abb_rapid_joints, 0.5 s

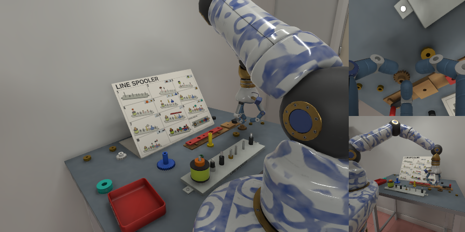R joints 43 55 -47 88 45 57 -104, 208 -503 863, 0 0 -100, 100 0 0, 27, tips 0 -22 132, 19 11 133, -19 11 132. Torso joints 530. Base. Camera 131 288 1185, 43 -83 -35, -90 -43 -8
MoveAbsJ [43.2,54.5,-47.4,88.4,45.0,57.4,-103.5], vmax, fine, tool0;
g_MoveTo 27.4;
Set_thumb [0.0,-21.5,132.0];
Set_index [18.7,10.7,132.9];
Set_middle [-19.4,10.6,132.3];
Set_torso [530.4];
Set_base [0.0,0.0,0.0];

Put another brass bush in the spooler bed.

MoveAbsJ [56.8,69.4,-47.9,56.6,47.3,70.7,-77.1], vmax, fine, tool0;
g_MoveTo 27.6;
Set_thumb [0.0,-21.7,132.1];
Set_index [18.6,10.6,133.0];
Set_middle [-19.4,10.7,132.2];
